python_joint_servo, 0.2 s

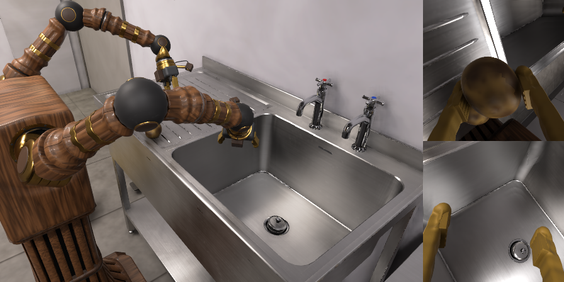R joints 148 42 10 95 -3 -33 -64, 556 -314 351, 45 49 -75, 71 -71 -5, 95. L joints 138 -2 28 78 21 -57 6, 499 -40 390, -10 -57 -82, -4 -82 57, 52. Torso joints 299. Camera -10 -939 889, 50 68 -54, 80 -60 0
right.servo_j([2.580, 0.740, 0.175, 1.653, -0.057, -0.580, -1.123])
right.gripper.move(0.095)
left.servo_j([2.415, -0.037, 0.480, 1.359, 0.368, -0.995, 0.107])
left.gripper.move(0.052)
torso.move(0.299)

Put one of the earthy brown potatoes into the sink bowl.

right.servo_j([2.615, 0.765, 0.257, 1.730, -0.086, -0.675, -1.215])
left.servo_j([2.314, -0.077, 0.559, 1.230, 0.391, -1.009, 0.054])
left.gripper.move(0.043)
